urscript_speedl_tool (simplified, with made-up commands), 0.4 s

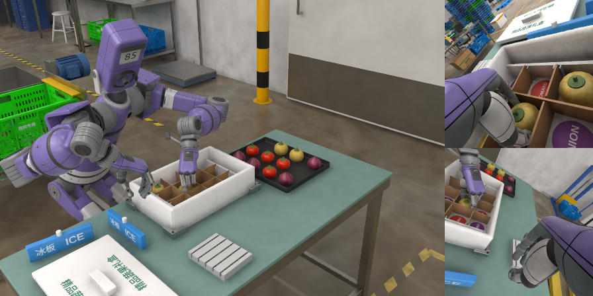R -267 673 1055, 0 100 0, 91 0 42, 14, tips 15 32 124, 21 62 125, 4 62 125, -13 62 122. L -160 847 1345, -2 100 -2, 0 2 100, 27, tips 15 -17 124, 15 -75 125, 6 -44 64, -10 -43 56. Base. Camera 905, -2 46 89, 100 4 0

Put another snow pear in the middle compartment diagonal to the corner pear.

right: speedl(in_tool([0.000, 0.000, 0.000, 0.00, 0.00, 0.00]), a=5)
right: rq_move(218)
right: set_thumb([0.000, 0.000, 0.000])
right: set_index([0.000, 0.000, 0.000])
right: set_middle([0.000, 0.000, 0.000])
right: set_ring([0.000, 0.000, 0.000])
left: speedl(in_tool([0.000, 0.000, -0.003, 0.00, 0.00, 0.00]), a=5)
left: rq_move(180)
left: set_thumb([-0.002, 0.032, 0.004])
left: set_index([-0.003, -0.032, 0.005])
left: set_middle([0.000, 0.002, 0.000])
left: set_ring([0.000, 0.000, 0.000])
set_base([0.000, 0.000, 0.000])
